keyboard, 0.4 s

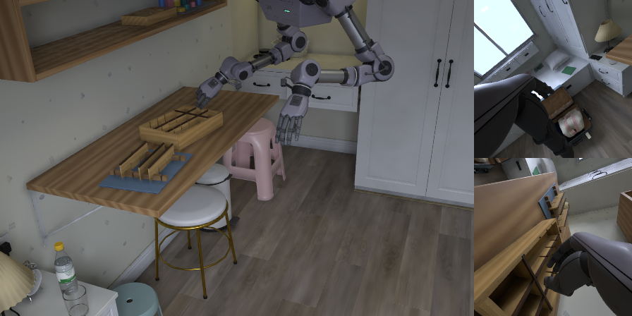R -191 758 2104, -53 79 30, -48 0 -88, 16, tips 15 31 124, 22 62 125, 5 62 125, -11 40 65, -27 37 60. L 139 658 1501, -7 100 -2, 48 5 88, 96, tips 15 12 123, 26 -105 124, 5 -106 125, -16 -106 122, -40 -102 103. Base. Camera 1757, -2 44 90, 100 4 0

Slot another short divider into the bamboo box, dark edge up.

R> x1 B 2 0 0.9
